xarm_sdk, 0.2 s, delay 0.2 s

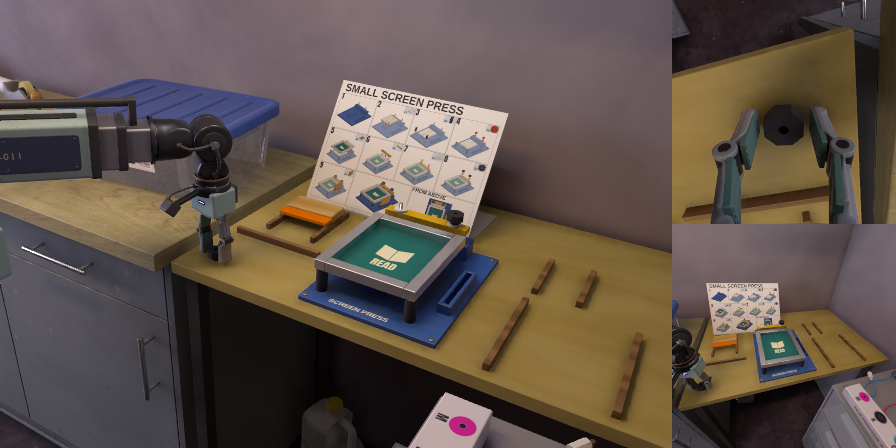R 448 -313 20, 0 0 -100, 21 98 0, 44. Base. Camera -400 -1052 644, 78 44 -45, 51 -86 4
arm.set_servo_cartesian([447.9, -313.4, 20.3, -180.0, 0.2, 168.0])
arm.set_gripper_position(389)
base.move(0.0, 0.0, 0.0)

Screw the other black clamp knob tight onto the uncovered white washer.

arm.set_servo_cartesian([447.9, -313.3, 20.5, -180.0, 0.2, 168.0])
arm.set_gripper_position(0)
base.move(0.0, -0.1, 0.0)
